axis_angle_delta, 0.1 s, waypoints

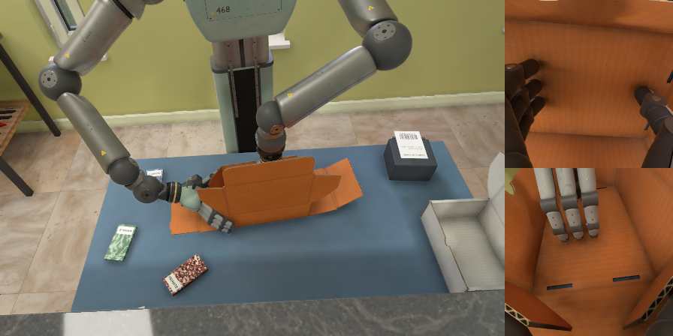R 442 -118 34, 5 92 -39, 100 -7 -4, 126, tips 0 -99 128, 23 95 133, 0 90 136, -23 90 136. L 431 8 19, 0 -1 -100, 1 100 -1, 101, tips 0 60 145, 23 -58 146, 0 -58 146, -23 -58 147. Base. Camera 1023 -93 858, -64 5 -77, 15 99 -6

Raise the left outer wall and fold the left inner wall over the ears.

right position: 0.1 0.1 0.0; rotation: -0.28 -0.63 0.72 0.3; thumb: 0.0 0.3 0.3; index: 0.0 -0.4 0.3; middle: 0.0 -0.2 0.2; ring: 0.0 -0.1 0.1
left position: 0.0 0.0 -1.6; rotation: -0.71 0.70 0.09 0.9; gripper: 8.6; thumb: 0.0 -1.1 0.3; index: 0.0 0.0 0.1; middle: 0.0 -0.1 0.0; ring: 0.0 0.1 0.1
base: 0.0 0.0 0.0
